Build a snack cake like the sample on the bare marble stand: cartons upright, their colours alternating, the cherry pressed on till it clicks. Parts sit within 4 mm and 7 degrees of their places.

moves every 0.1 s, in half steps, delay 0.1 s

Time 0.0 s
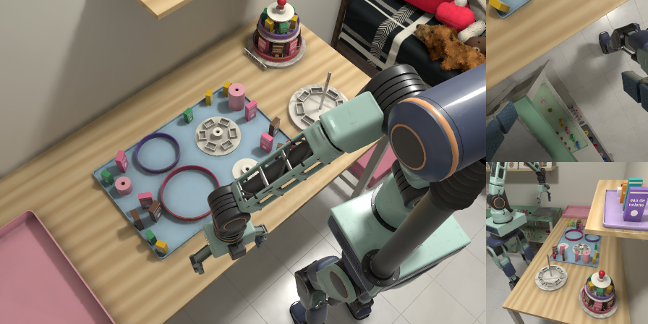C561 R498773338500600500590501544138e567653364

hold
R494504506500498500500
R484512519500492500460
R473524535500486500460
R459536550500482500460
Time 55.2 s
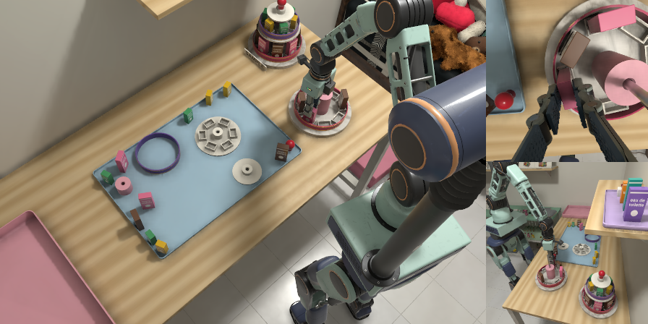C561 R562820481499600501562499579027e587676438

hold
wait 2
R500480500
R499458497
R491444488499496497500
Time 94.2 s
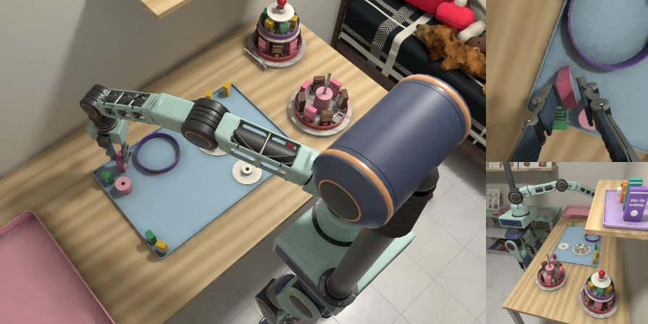C561 R410823434500600500598500482032e485723398

R500498500500500500485
hold
hold
hold
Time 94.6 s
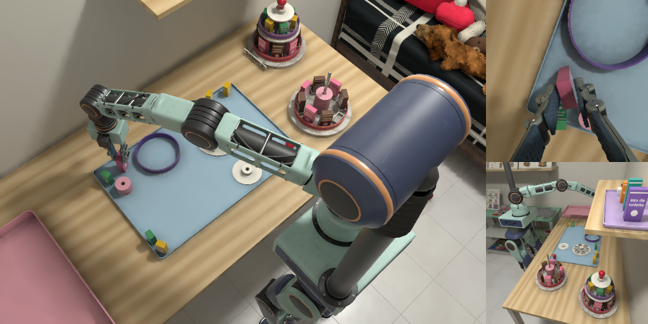C561 R410823435500600500598500482018e485723398

hold
hold
R502480501
R506462501
R522450501500502500500
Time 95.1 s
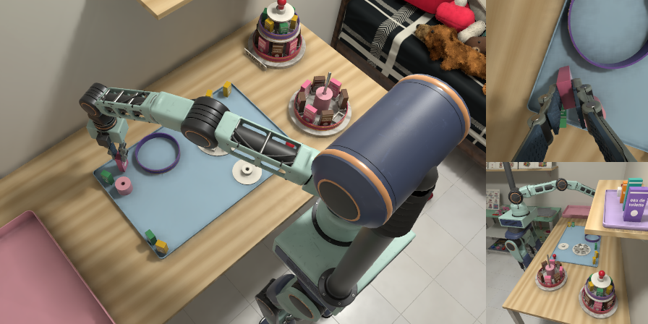C561 R411819435500600500598500482018e485719398

R544450505500504500500
R567460509500506500500
R585478510500506500500
R600486512500508500500
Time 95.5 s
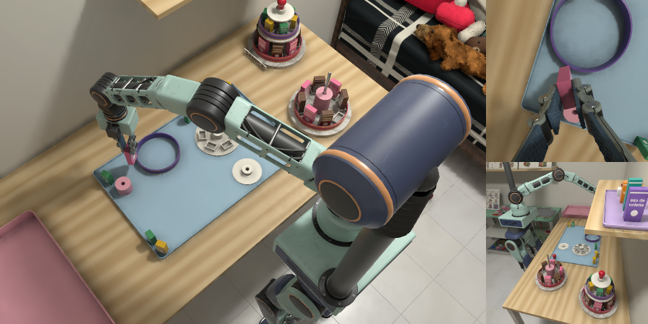C561 R424811436499600500598501478018e492698397

R604488512499508497500e549422508
R609488515499508497500
R607490516499508497500
R607488516499508497500
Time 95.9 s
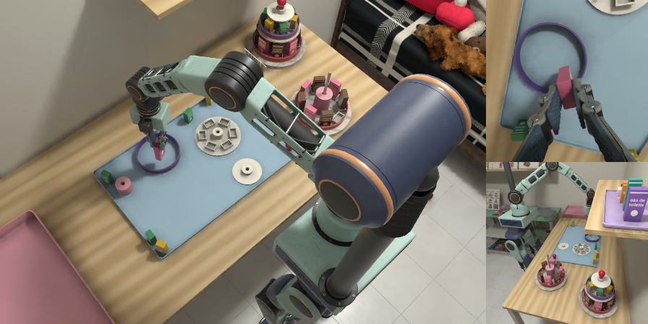C561 R447808439499600501596501472018e503682399

R606488517498508499500
R608488521498508499500
R605490522499508497500
R605490522499508497500
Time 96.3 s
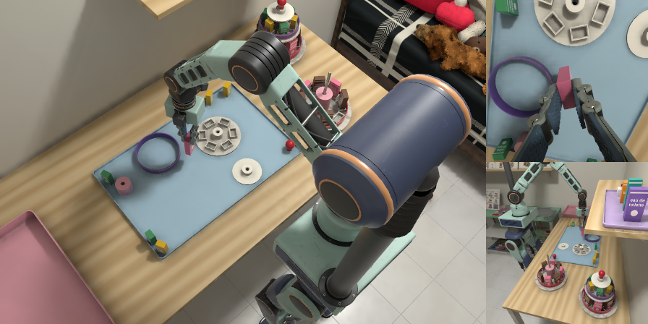C561 R470805444499600500594501466018e514672401

R605488522499508497500
R603488525501508498500
R602488527501508498500
R602488527498508499500
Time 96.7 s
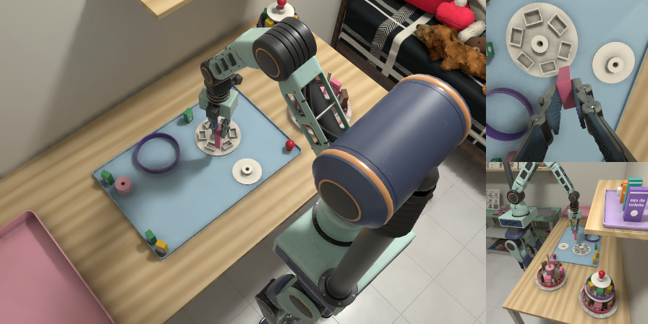C561 R494803449499600501592501461018e526665403

R603488530498508499500
R603490530498508499500
R603488530501508498500
R604488533501510498500
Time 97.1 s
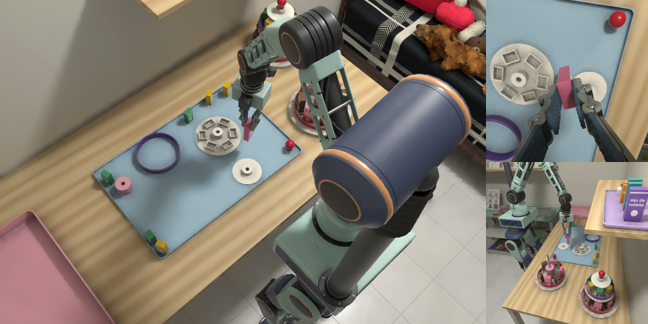C561 R516800455499600501589501455018e537660406

R599490532498508499500
R599490537498508499500
R599488537501508498500
R599488537501508498500
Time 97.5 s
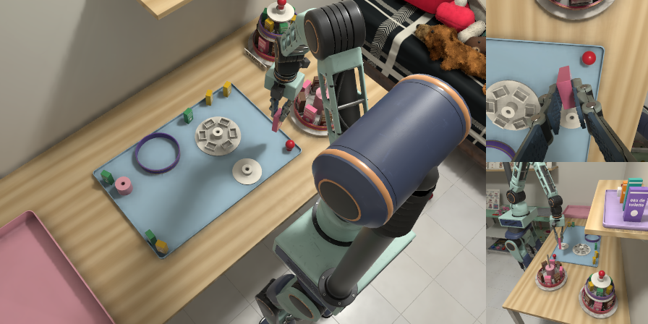C561 R539798463499600500586501449018e548659409

R601488538501508498500
R599490541500508500500
R599490541500508500500
R598490543501508498500
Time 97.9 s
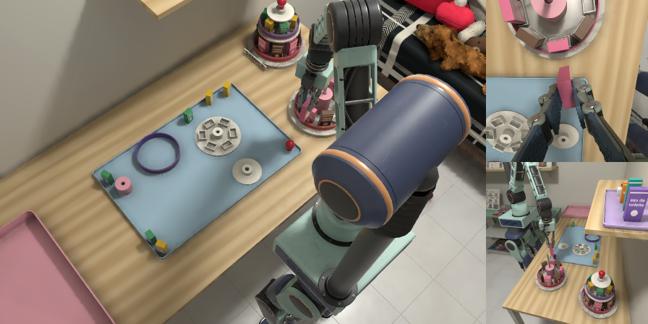C561 R561795472499600500583501444018e557660413

R598490543501508498500
R591496542501508498500
R582506538500508500500
R564524533500506500500
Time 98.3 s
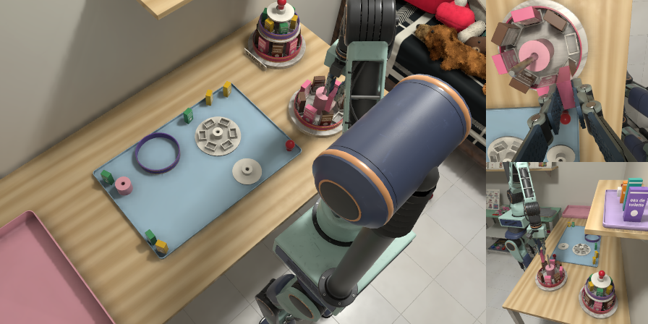C561 R580795480499600500579501439018e565663419

R548544525501504498500
R527564513
R511574504
R502562501
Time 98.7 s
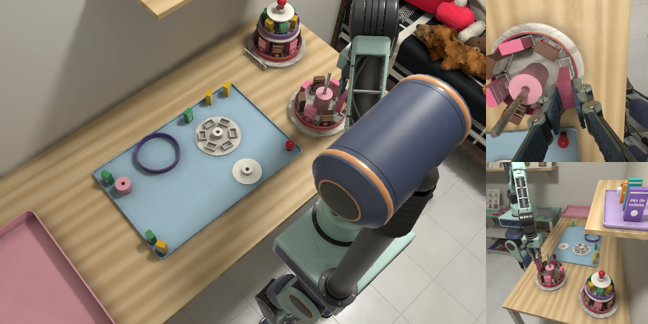C561 R588808484500600500578500438018e569672429

R499542502
R500522500
R500508500
hold
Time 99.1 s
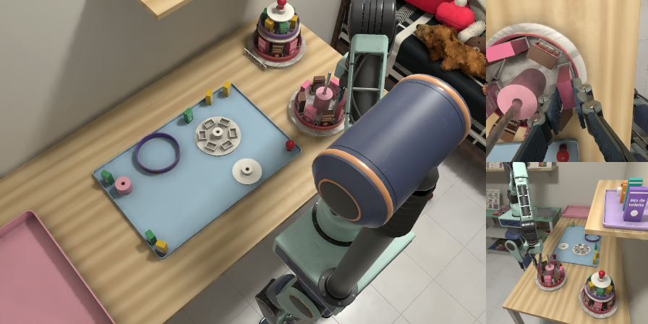C561 R588814484500600500578500438018e569675432

hold
R498504499
R498510499501500498500
R498514499
R500516500
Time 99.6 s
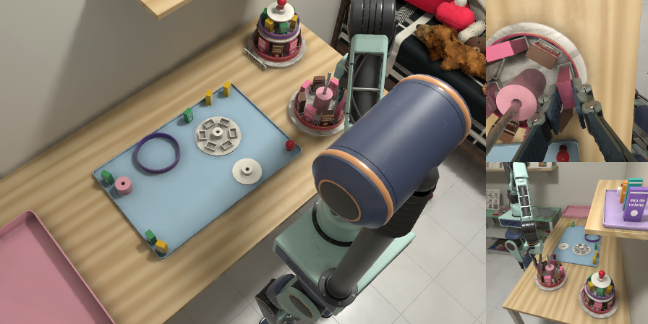C561 R587815484501600501578500438018e569676433

R500518500
R500516500
R500512500
R500508500
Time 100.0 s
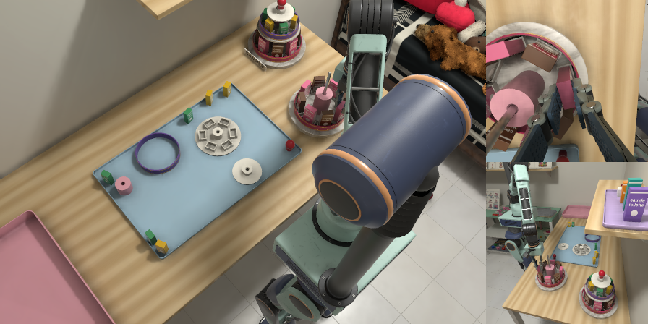C561 R587819484501600501578500438018e569678434

R500506500
R500502500
hold
hold
R501500498500500500509
